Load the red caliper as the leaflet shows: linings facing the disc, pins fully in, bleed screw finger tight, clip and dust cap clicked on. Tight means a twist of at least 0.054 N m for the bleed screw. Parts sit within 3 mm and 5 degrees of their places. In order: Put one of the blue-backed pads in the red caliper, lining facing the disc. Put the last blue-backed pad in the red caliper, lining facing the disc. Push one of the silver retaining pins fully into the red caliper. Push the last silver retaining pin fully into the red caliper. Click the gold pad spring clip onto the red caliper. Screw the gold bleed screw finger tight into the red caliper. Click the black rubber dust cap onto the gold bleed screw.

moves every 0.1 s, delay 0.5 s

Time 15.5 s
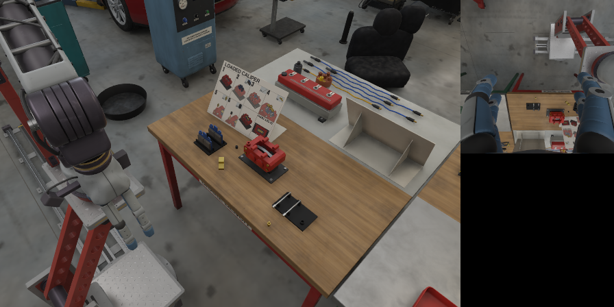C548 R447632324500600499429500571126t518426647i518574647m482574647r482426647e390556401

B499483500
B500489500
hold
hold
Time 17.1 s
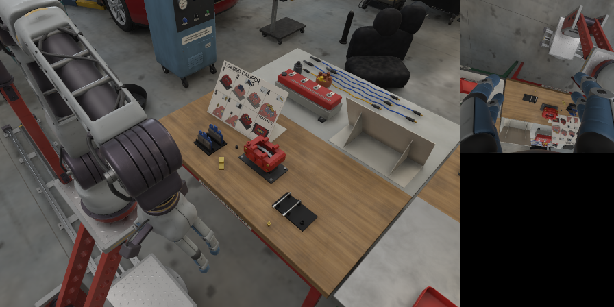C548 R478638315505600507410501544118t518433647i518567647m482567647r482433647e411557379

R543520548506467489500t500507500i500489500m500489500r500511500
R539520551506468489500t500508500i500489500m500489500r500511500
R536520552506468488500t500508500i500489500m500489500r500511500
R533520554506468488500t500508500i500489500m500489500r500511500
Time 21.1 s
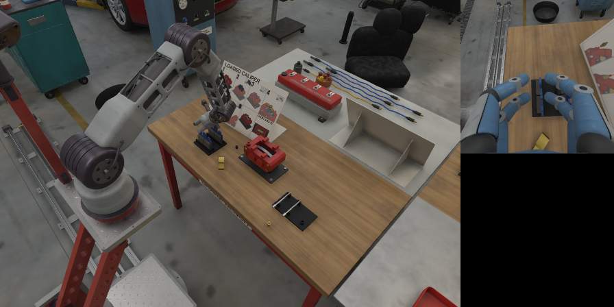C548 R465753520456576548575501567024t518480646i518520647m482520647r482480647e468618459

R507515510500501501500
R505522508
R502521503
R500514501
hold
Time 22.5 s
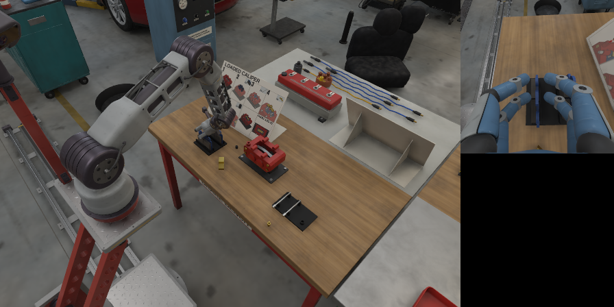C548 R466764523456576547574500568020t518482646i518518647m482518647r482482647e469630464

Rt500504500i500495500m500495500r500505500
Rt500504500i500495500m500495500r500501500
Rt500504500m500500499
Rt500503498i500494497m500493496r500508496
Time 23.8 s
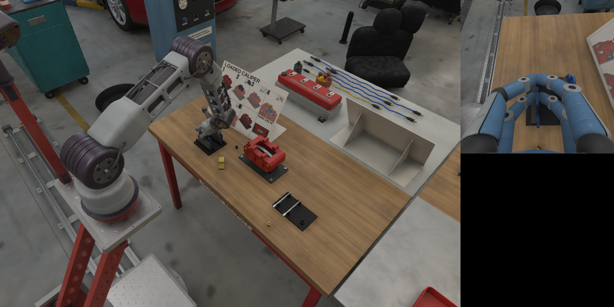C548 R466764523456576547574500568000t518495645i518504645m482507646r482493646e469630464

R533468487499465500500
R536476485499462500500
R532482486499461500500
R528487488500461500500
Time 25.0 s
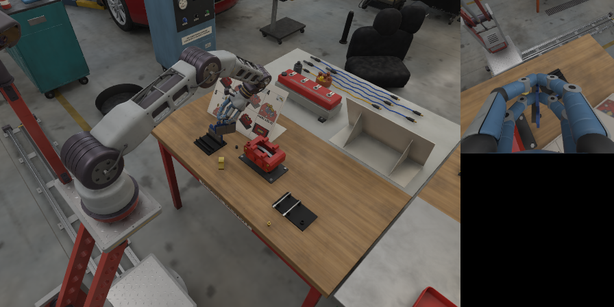C548 R492734510439576478465499594000t518495645i518504645m482507646r482493646e475638462

R521495489499462499500
R522495489500461499500
R524495488500460500500
R527495486500461500500
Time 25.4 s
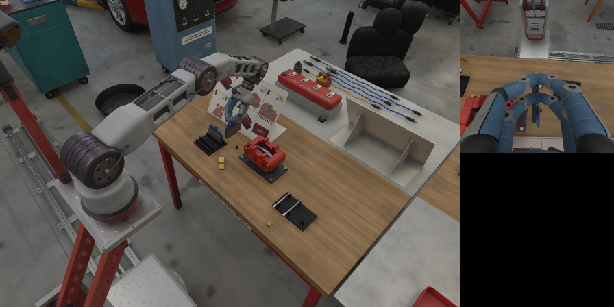C548 R502731505461576449420500561000t518495645i518504645m482507646r482493646e471650468

R531496484500461499500
R537497480500461499500
R540500478501463500500
R536506480501469500500
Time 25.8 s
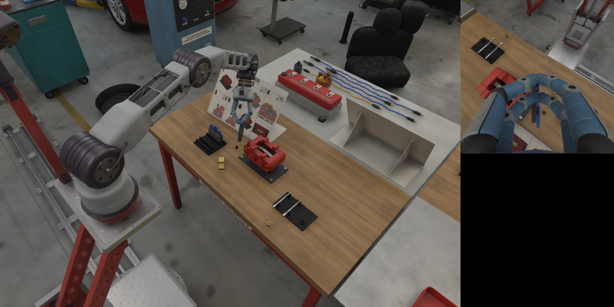C548 R512729500494576436400500509000t518495645i518504645m482507646r482493646e466644471

R528510485500477500500
R515508493500487500500
R505503497
hold
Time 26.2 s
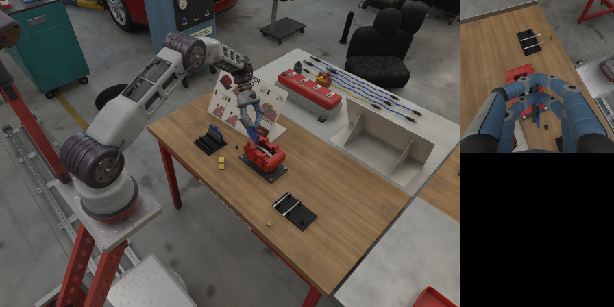C548 R528728493529576442411500455000t518495645i518504645m482507646r482493646e463628468

hold
hold
hold
hold
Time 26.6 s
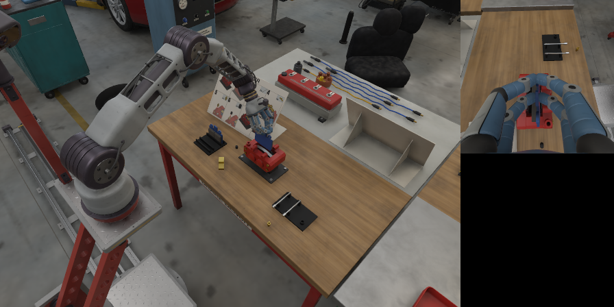C548 R538731488544576452426499432000t518495645i518504645m482507646r482493646e466622462

hold
hold
R499501496501499498500
R499502493503499497500
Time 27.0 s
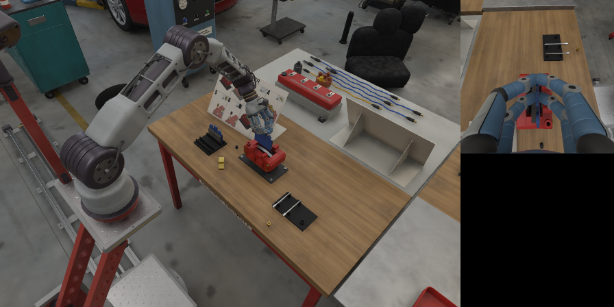C548 R538731487544576452427500432000t518495645i518504645m482507646r482493646e466621462

R499502494
R500503498501500499500
R499508500
R499513500
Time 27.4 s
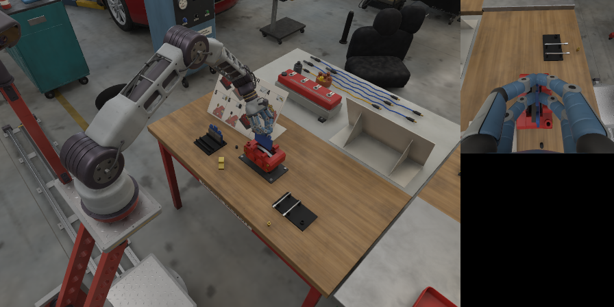C548 R538731487544576452427500432000t518495645i518504645m482507646r482493646e466621462

R499515499
R498516498
R498517498
R498518499
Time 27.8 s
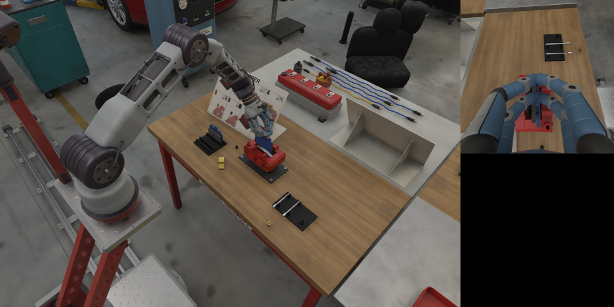C548 R538733485547576455427504431000t518495645i518504645m482507646r482493646e466620461

R499520500
R500523500
R500522500
R500518500
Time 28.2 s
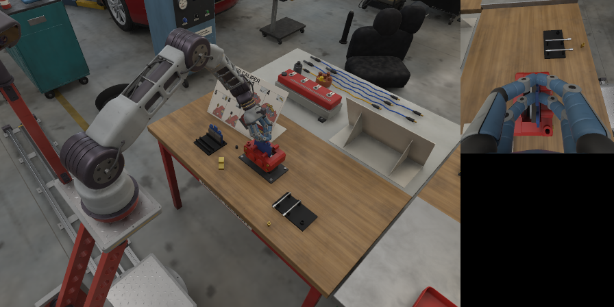C548 R537740485547576455427504431000t518495645i518504645m482507646r482493646e467624463

R500512500
R500507500
R500503500
hold
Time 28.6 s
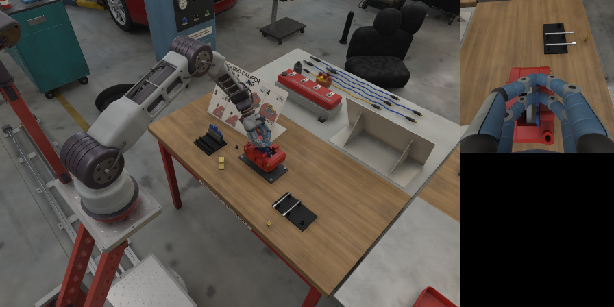C548 R537750485547576454427504431000t518495645i518504645m482507646r482493646e468631465

hold
hold
Rt500522486i500467476m500464475r500536475
Rt500510494i500483489m500480488r500520488
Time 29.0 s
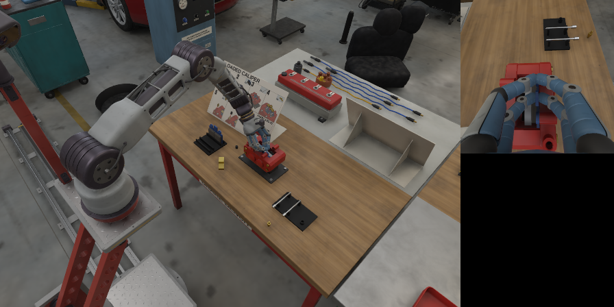C548 R537755485547576455427504431000t518495645i518504645m482507646r482493646e469635466

Rt500495500i500504499m500501498r500500498
Rt500490502i500512502m500509501r500492501
Ri500511502m500510501r500491501
Rm500509502r500492501
R499498500m500503500r500497500
R499485500501502499500t500496500i500504500m500503500r500497500
R499469501504506499500t500495500i500505500m500503500r500497500
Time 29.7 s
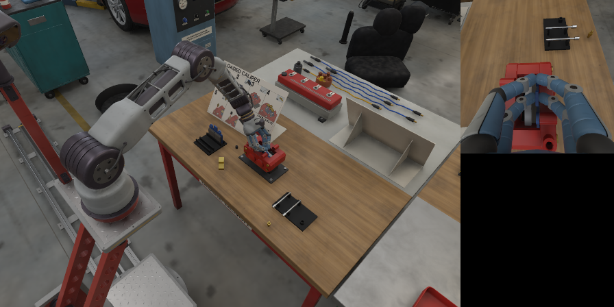C548 R537755485547576455427504431000t518492645i518506644m482509645r482491646e469635466

R497453504512514498500
R493444507519523497500
R487444512523529498500
R482453516524532500500
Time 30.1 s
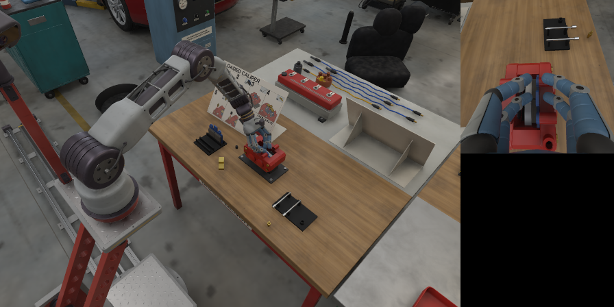C548 R537754485547576455427504432015t518484647i518515647m482517647r482483647e469635466

R478465520523533502500
R475475522522533503500
R475484523520534505500
R475490523519535508500
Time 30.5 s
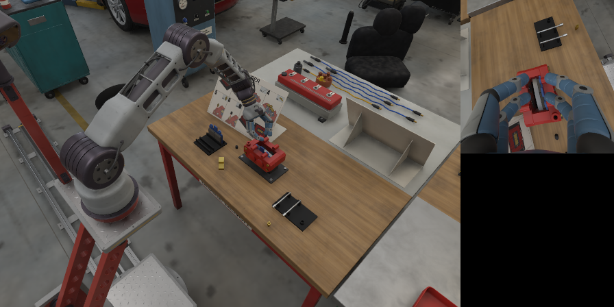C548 R535733487539583461413519454024t518480647i518520647m482520647r482480647e467619461

R476497522517535510500
R476500521515536511500
R478503520514536512500
R479506520512536513500
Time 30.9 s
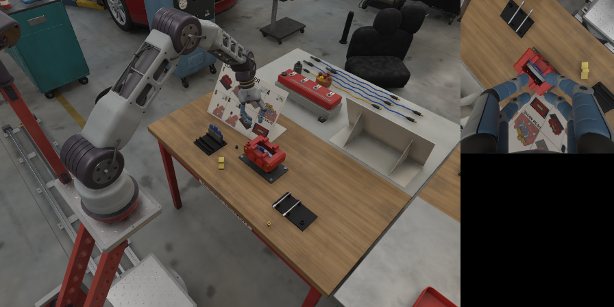C548 R524720496521595477403524507024t518480647i518520647m482520647r482480647e462604454

R479508519510536515500
R478511519509536517500
R478513518507536518500
R478515519505536518500
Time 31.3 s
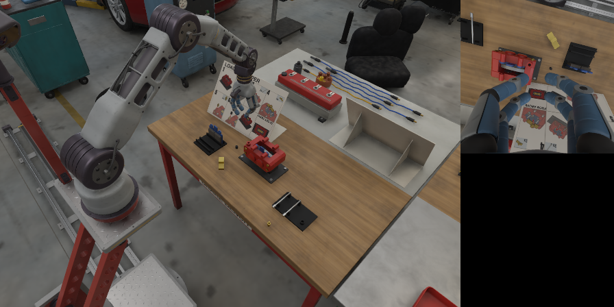C548 R513718505500600495419503559024t518480647i518520647m482520647r482480647e462601451

R477517520503536519500
R476521520502535520500
R475526522500534522500
R473532523498533522500
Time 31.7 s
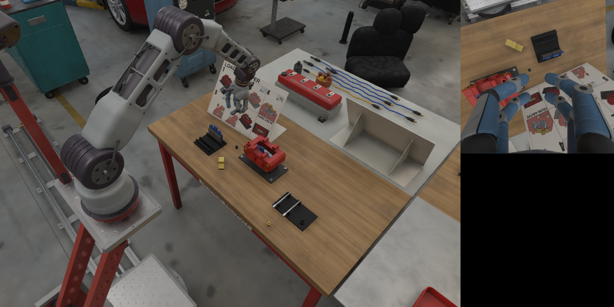C548 R503721514480597514462479590024t518480647i518520647m482520647r482480647e464603450

R472540524497532522500
R472547523496530521500
R480548517496524518500
R488542509496517513500
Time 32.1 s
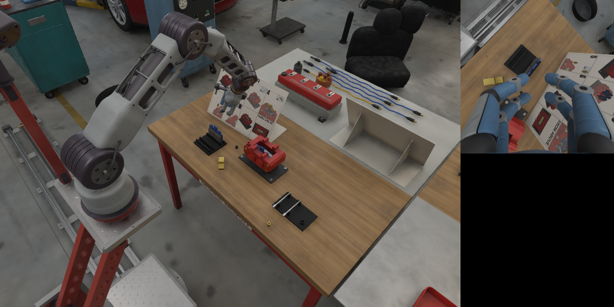C548 R492729523466589532519474595024t518480647i518520647m482520647r482480647e467608453

R495525503498510507500
R498509501
hold
hold
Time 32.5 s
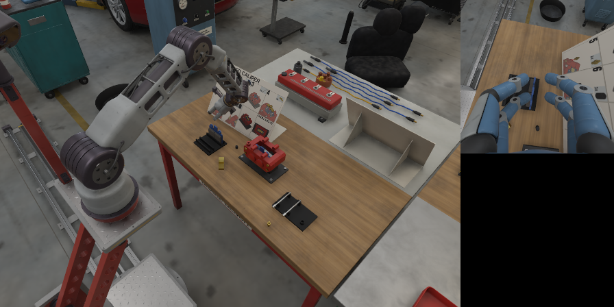C548 R481745533457579544564492576024t518480647i518520647m482520647r482480647e469621460

hold
hold
R500511499
R500520499
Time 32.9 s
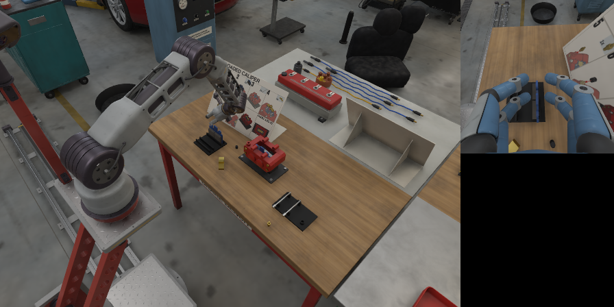C548 R479754535456576548573500568024t518480647i518520647m482520647r482480647e470630463

R500525499499500500500
R500522499
R500514499
R500505500
hold
Rt500502500i500498500m500498500r500502500
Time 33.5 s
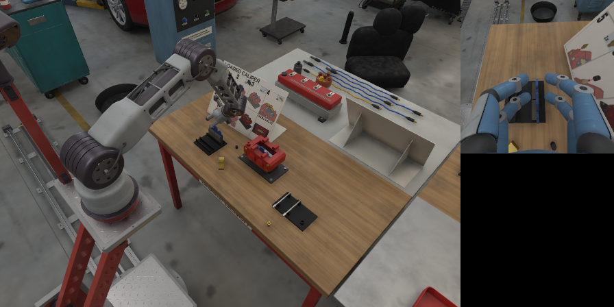C548 R479758535456576548573500568024t518480647i518520647m482520647r482480647e471634464

Rt500505500i500495500m500494500r500505500
Rt500505500i500495500r500505500
Rt500505500i500495500m500494500r500506500
Rt500505500i500495500m500494500r500506500
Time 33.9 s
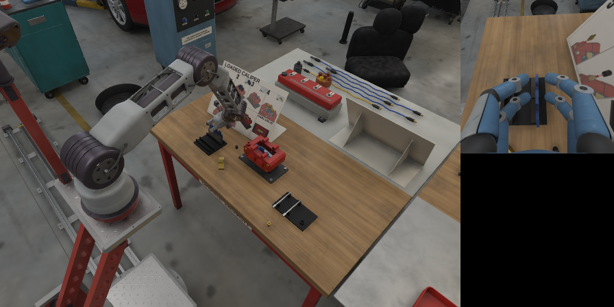C548 R479764534456576547573501568024t518480647i518520647m482520647r482480647e472639465

Rt500505500i500495500m500494500r500506500
Rt500505500i500495500m500494500r500506500
Rt500505500i500495500m500494500r500506500
Rt500505500i500495500m500494500r500501500
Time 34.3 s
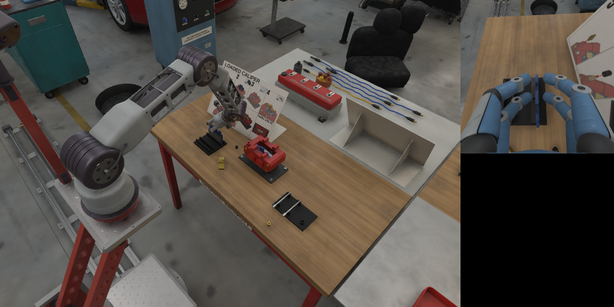C548 R479764535456576547573501568017t518484647i518517647m482516647r482484647e472639465

Rt500504500i500495500m500499499r500501499
Rt500506497i500491495m500488494r500513494
Rt500515491i500477486m500474485r500528485
Rt500524484i500466475m500462474r500539474
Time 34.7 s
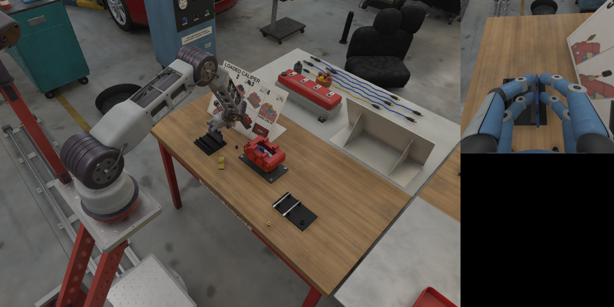C548 R479764535456576547573501568005t518490647i518511647m482510647r482490647e472639465

Rt500526482i500464473m500460470r500541470
Rm500460470r500541470
R500497500
R500485500
